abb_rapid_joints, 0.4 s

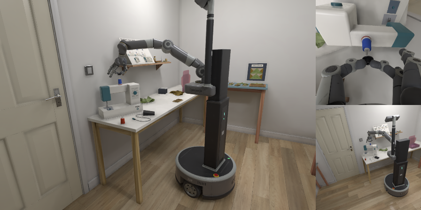R joints -26 50 27 47 -65 86 -49, 736 417 385, 41 -5 -91, 26 96 7, 9, tips 0 -18 158, 30 94 177, 0 14 160, -30 94 176. Torso joints 772. Base. Camera -646 1466 533, 63 -73 -27, -77 -64 -3
MoveAbsJ [-26.4,49.6,26.6,47.0,-64.9,85.7,-49.3], vmax, fine, tool0;
g_MoveTo 8.8;
Set_thumb [0.0,-18.0,158.0];
Set_index [30.3,93.7,177.0];
Set_middle [0.0,14.1,160.4];
Set_ring [-30.3,94.3,176.4];
Set_torso [772.1];
Set_base [0.0,0.0,0.0];

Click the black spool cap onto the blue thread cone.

MoveAbsJ [-25.8,49.8,26.8,50.1,-64.3,82.2,-46.3], vmax, fine, tool0;
g_MoveTo 0.0;
Set_thumb [0.0,-13.9,155.9];
Set_index [30.3,93.6,177.1];
Set_middle [0.0,7.8,157.3];
Set_ring [-30.3,94.0,176.3];
